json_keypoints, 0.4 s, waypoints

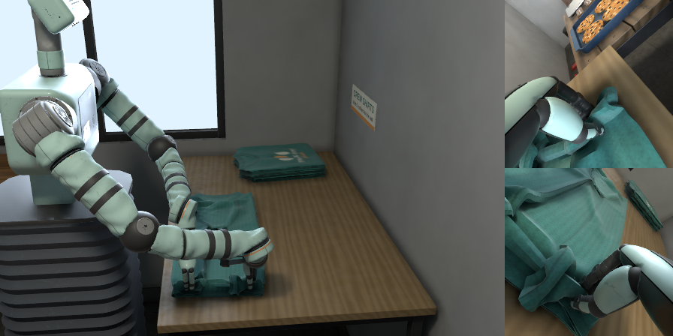R 488 -161 19, 0 0 -100, 9 100 0, 5, tips 13 21 105, 18 38 104, 4 39 105. L 318 -160 19, 0 0 -100, -18 98 0, 4, tips 12 -29 105, 17 -46 105, 4 -45 105. Base. Camera 387 -1358 856, 8 92 -38, 100 -9 0
{"right": {"points": [488.7, -160.5, 139.3, 487.2, -173.0, 19.3, 489.4, -148.4, 19.2], "thumb": [13.0, 21.3, 104.9], "index": [17.6, 38.3, 104.2], "middle": [4.3, 38.7, 105.4]}, "left": {"points": [317.6, -159.9, 139.2, 315.8, -148.6, 19.2, 320.0, -171.8, 19.2], "thumb": [12.2, -29.4, 104.8], "index": [16.9, -45.9, 105.4], "middle": [4.3, -45.3, 105.4]}, "base": [0.0, 0.0, 0.000]}

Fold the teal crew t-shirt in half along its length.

{"right": {"points": [488.5, -156.5, 163.8, 487.2, -166.4, 43.8, 488.9, -146.1, 43.8], "thumb": [14.8, 45.3, 97.0], "index": [15.7, 26.4, 98.2], "middle": [4.2, 32.2, 101.8]}, "left": {"points": [317.4, -155.8, 163.5, 315.8, -146.3, 43.5, 319.3, -166.0, 43.6], "thumb": [15.1, -50.4, 96.8], "index": [16.5, -33.8, 100.4], "middle": [3.8, -38.6, 102.3]}, "base": [0.1, 0.0, 0.000]}
